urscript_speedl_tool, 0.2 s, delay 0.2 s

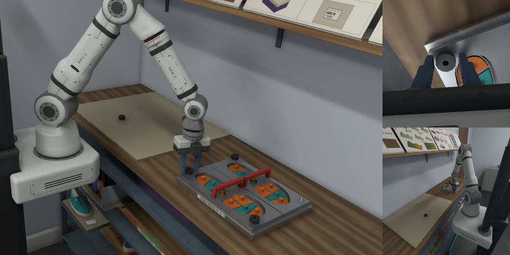R 55 710 1244, 0 100 0, 93 0 37, 37. Base. Camera 763, 4 41 91, 100 -9 0

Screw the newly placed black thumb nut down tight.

speedl(in_tool([0.000, 0.001, -0.002, 0.00, 0.01, -1.15]), a=5)
rq_move(255)
set_base([0.000, 0.000, 0.00])
